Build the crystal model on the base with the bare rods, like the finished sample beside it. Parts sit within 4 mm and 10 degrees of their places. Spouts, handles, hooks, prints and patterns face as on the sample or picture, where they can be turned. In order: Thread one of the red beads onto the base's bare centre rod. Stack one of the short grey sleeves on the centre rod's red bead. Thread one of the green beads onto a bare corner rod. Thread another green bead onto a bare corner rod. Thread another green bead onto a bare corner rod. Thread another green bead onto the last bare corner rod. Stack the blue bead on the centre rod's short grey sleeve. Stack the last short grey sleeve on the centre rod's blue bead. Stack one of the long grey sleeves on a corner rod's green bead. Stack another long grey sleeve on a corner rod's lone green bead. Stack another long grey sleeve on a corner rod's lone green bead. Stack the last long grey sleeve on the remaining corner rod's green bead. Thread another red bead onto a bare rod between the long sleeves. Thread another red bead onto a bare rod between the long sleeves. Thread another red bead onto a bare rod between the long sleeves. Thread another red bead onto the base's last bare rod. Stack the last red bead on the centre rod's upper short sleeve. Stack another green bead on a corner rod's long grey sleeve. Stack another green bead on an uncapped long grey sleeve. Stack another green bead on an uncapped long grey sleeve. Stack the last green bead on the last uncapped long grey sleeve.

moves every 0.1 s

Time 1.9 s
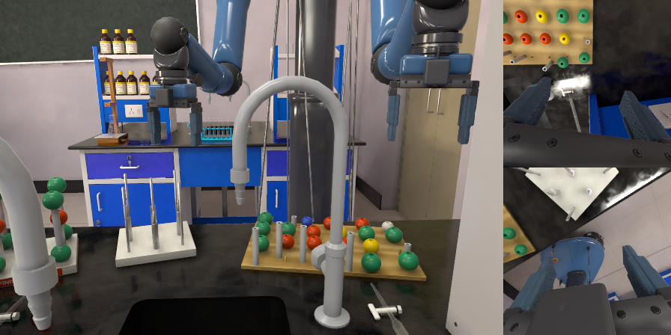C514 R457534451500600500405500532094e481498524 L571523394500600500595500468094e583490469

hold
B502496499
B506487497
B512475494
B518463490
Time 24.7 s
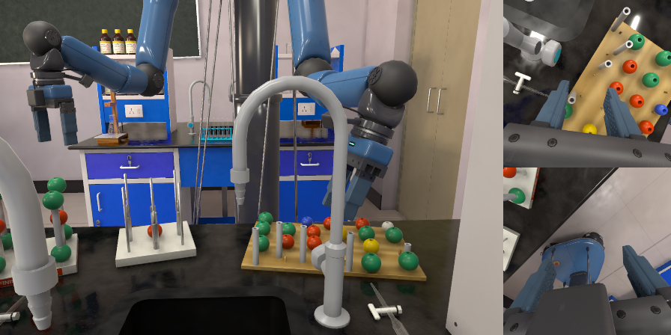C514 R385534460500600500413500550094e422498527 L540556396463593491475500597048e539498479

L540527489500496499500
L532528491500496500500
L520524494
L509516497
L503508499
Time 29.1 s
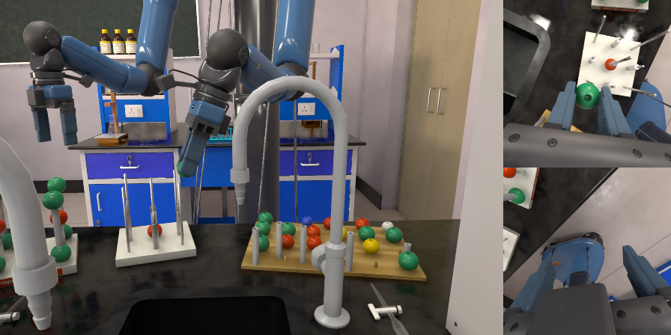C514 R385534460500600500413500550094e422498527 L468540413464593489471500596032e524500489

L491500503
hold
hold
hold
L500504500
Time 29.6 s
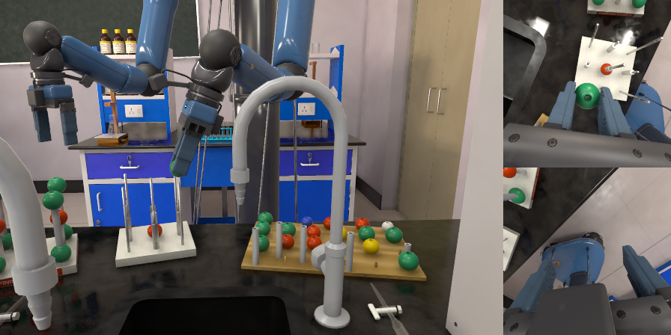C514 R385534460500600500413500550094e422498527 L465540413464593489471500596032e524500489

L499508499
L499509499
L500510500
L500514501
L501521500
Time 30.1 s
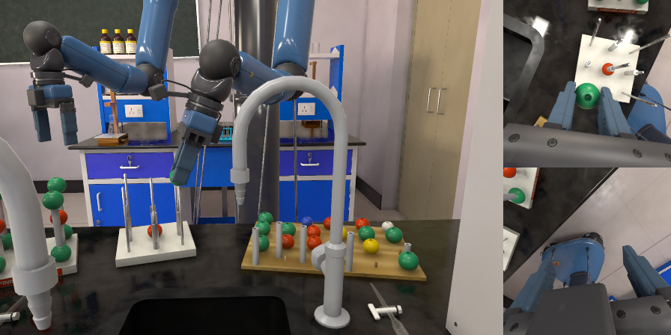C514 R385534460500600500413500550094e422498527 L465545413464593489471500596032e524500490

L500529499
L500536500
L500539500
L500539500
L500535500
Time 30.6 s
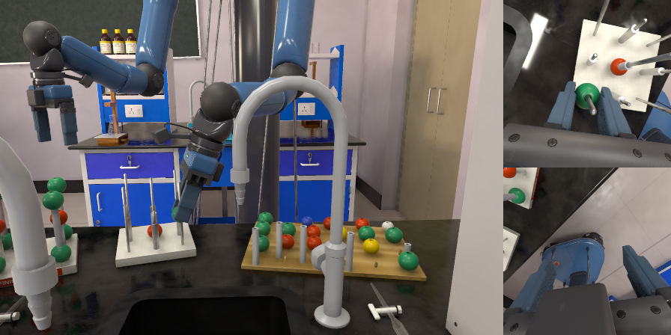C514 R385534460500600500413500550094e422498527 L465565413464593489471500596032e524500489

L501530500
L500521500
L500511500500499500510
L500504500
hold
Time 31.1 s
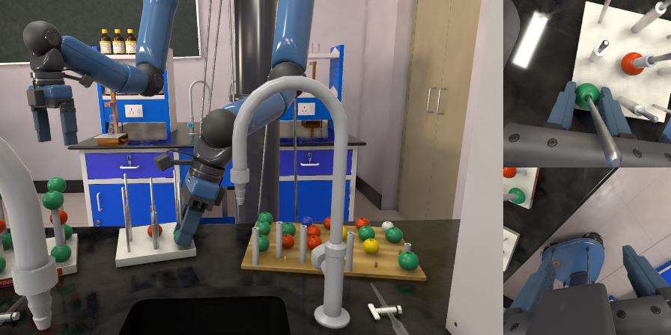C514 R385534460500600500413500550094e422498527 L465575413464593489470500595032e523500488

hold
hold
hold
hold
hold
L500493501
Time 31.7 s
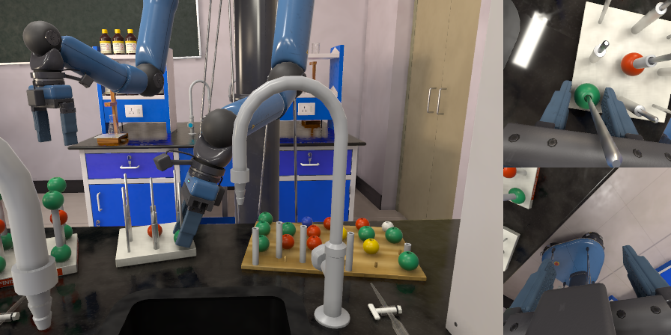C514 R385534460500600500413500550094e422498527 L465575413464593489470500595042e523500488

L502486501
L508479501
L517473501
L531474502500499500500
L543479503500499500506
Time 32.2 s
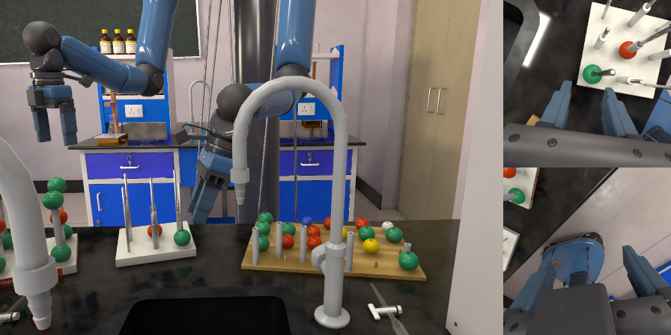C514 R385534460500600500413500550094e422498527 L473563414464593488469500595042e527501493

L549486503500499500500
L551491503500498500500
L552495504500498499500
L552497504500498499500
L552499503500498500500
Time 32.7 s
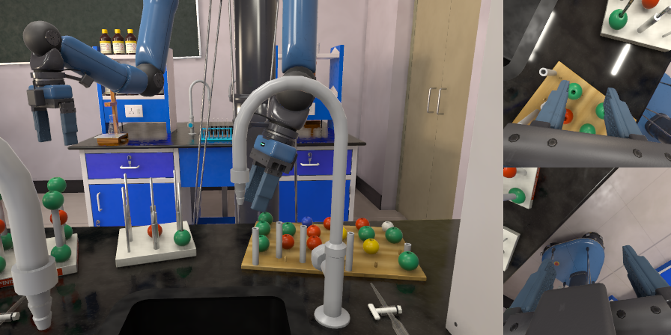C514 R385534460500600500413500550094e422498527 L504558416464593487466500594048e532502503

L553501503500498500500
L553503503500498499500
L553505504501498499500
L553506504
L552506503500498499500
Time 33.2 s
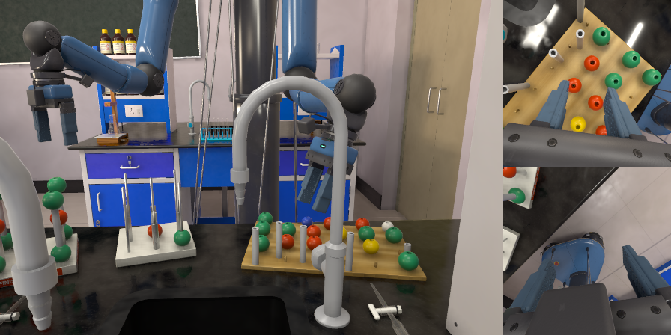C514 R385534460500600500413500550094e422498527 L530560418464592486463500593048e533502504

L552507503
L553509504500498499500
L553510503
L552511503500498500500
L549512503
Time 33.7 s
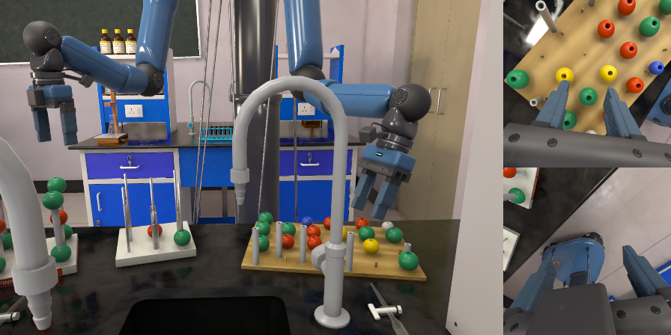C514 R385534460500600500413500550094e422498527 L560565420465592484459500591048e538501497

L543511503501498499500
L531509502
L519506501
L509502501
L503500500
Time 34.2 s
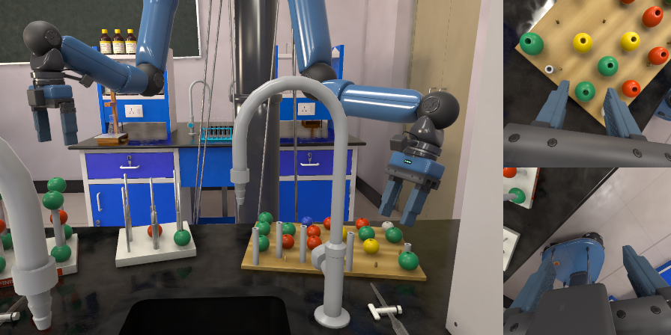C514 R385534460500600500413500550094e422498527 L573568420466593485458500591048e544500491

hold
hold
L500508500
L500517500
L500520500
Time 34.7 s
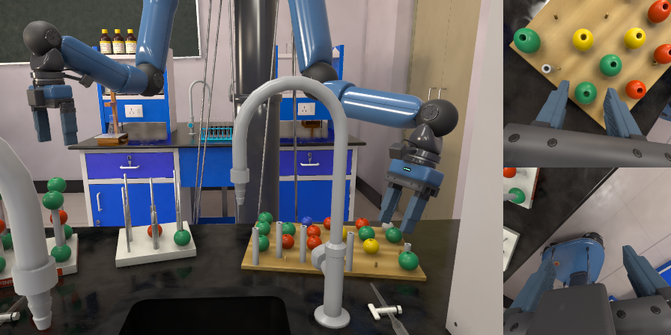C514 R385534460500600500413500550094e422498527 L573573420466593485458500591048e544500491

L500517500499500500480
L500512500
L500506500
hold
L500500500
